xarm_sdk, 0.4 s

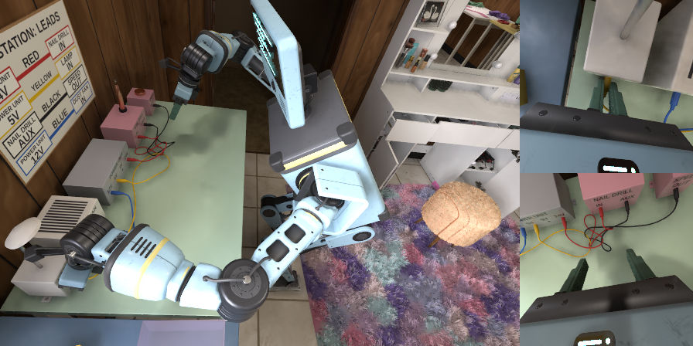R 568 -107 174, 40 0 -92, 2 -100 1, 70. L 694 435 41, 40 0 -92, 1 -100 0, 10. Base. Camera 349 698 729, -10 -69 -72, -99 1 14
right.set_servo_cartesian([568.3, -106.5, 174.0, 179.4, -23.6, 1.4])
right.set_gripper_position(538)
left.set_servo_cartesian([694.1, 434.8, 41.2, 179.8, -23.8, 0.8])
left.set_gripper_position(79)
base.move(0.0, 0.0, 0.0)

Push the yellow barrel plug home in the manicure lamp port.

right.set_servo_cartesian([569.3, -106.7, 173.4, 179.4, -23.6, 1.4])
left.set_servo_cartesian([695.1, 434.5, 42.0, 179.8, -24.7, 0.8])
left.set_gripper_position(246)
base.move(0.3, 0.0, 0.0)
